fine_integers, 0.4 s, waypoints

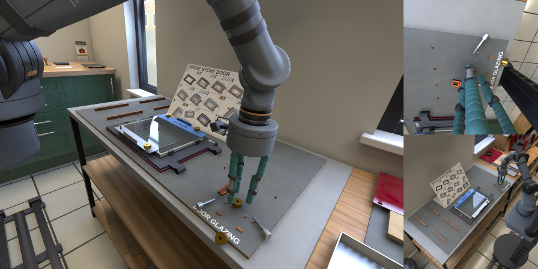R 477 -345 48, 0 0 -100, -66 -75 0, 37. Base. Camera 123 -526 385, 67 61 -43, 69 -72 7
47705,-34546,4800,-29380,11125,-14,3748,0,0,0

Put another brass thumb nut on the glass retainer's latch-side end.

47770,-34607,3021,-29376,11137,-48,3747,-2,5,1
